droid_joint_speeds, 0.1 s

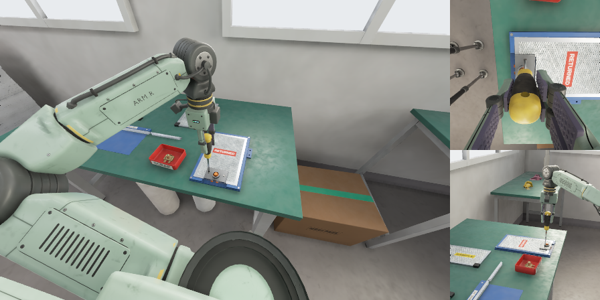R joints -90 106 64 119 -117 -103 54, 559 158 187, 1 0 -100, 100 -1 1, 31. Torso joints 561. Base. Head 13 47. Camera 233 18 531, 67 16 -73, 23 -97 0

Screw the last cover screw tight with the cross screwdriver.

[-0.02, 0.14, 0.07, -0.06, -0.11, 0.05, 2.14, 0.82, -0.009, 0.000, 0.000, 0.00, 0.00, 0.00]
